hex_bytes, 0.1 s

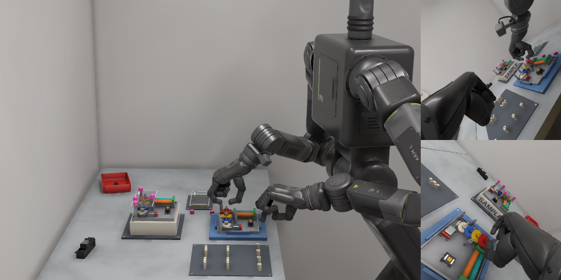R 41 707 1853, -7 100 3, -99 -7 -10, 6, tips 17 31 107, 18 62 108, 7 43 73, -10 40 64, -21 39 57. L 134 655 1625, -55 82 17, 70 56 -43, 0, tips 21 -44 80, 17 -48 125, 6 -44 74, -10 -40 66, -22 -39 59. Base. Camera 762, 0 27 96, 100 0 0

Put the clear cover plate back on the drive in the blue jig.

7478447E77EF82083CF6E7F37E781A7F4825817800800800800800800800800800800800800800800800FFF800800800800800800800800800800800800800800800800800800
